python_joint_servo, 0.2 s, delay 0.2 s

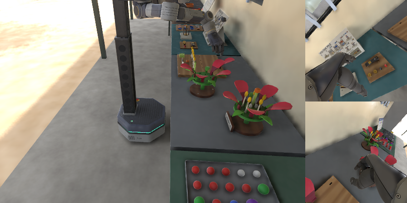R joints 49 96 -104 85 57 -78 120, 593 -355 1036, 25 9 -97, 31 -95 -1, 15, tips 15 26 124, 15 68 125, 6 44 73, -10 40 65, -22 39 58. L joints -17 99 82 122 -66 -101 -102, 371 371 1112, -1 0 -100, -100 0 1, 96, tips 15 12 123, 21 -106 124, 4 -106 125, -13 -107 122, -28 -104 102. Torso joints 650. Base. Camera 272 -1591 1519, -8 81 -58, 100 9 -2
right.servo_j([0.863, 1.670, -1.808, 1.481, 0.994, -1.357, 2.099])
right.gripper.move(0.015)
right.move_thumb(0.015, 0.026, 0.124)
right.move_index(0.015, 0.068, 0.125)
right.move_middle(0.006, 0.044, 0.073)
right.move_ring(-0.010, 0.040, 0.065)
right.move_little(-0.022, 0.039, 0.058)
left.servo_j([-0.299, 1.732, 1.430, 2.137, -1.157, -1.762, -1.780])
left.gripper.move(0.096)
left.move_thumb(0.015, 0.012, 0.123)
left.move_index(0.021, -0.106, 0.124)
left.move_middle(0.004, -0.106, 0.125)
left.move_ring(-0.013, -0.107, 0.122)
left.move_little(-0.028, -0.104, 0.102)
torso.move(0.650)
base.move(0.000, 0.000, 0.000)

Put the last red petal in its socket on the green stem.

right.servo_j([0.347, 1.476, -1.849, 0.987, 1.008, -1.529, 2.325])
right.move_ring(-0.010, 0.040, 0.066)
right.move_little(-0.021, 0.039, 0.059)
left.servo_j([-0.294, 1.717, 1.417, 2.139, -1.150, -1.783, -1.775])
torso.move(0.649)
